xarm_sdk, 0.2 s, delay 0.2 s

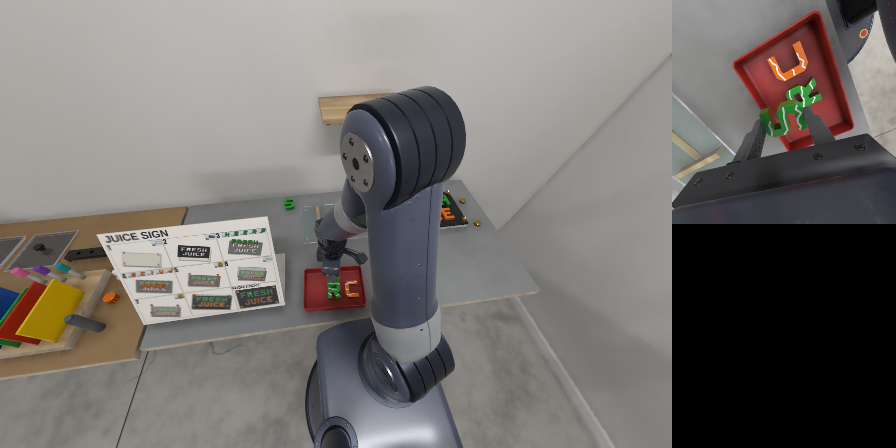R 338 106 90, 1 -1 -100, -97 25 -1, 55. Base. Head -8 52. Camera 15 144 749, 61 -9 -79, -14 -99 0
arm.set_servo_cartesian([337.7, 106.4, 89.7, -179.5, -0.3, -104.4])
arm.set_gripper_position(428)
base.move(0.0, 0.0, 0.0)
head.move(-8.0, 52.1)

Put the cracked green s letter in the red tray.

arm.set_servo_cartesian([308.4, 153.1, 86.6, -179.9, -0.2, -94.2])
arm.set_gripper_position(383)
head.move(-7.9, 52.1)
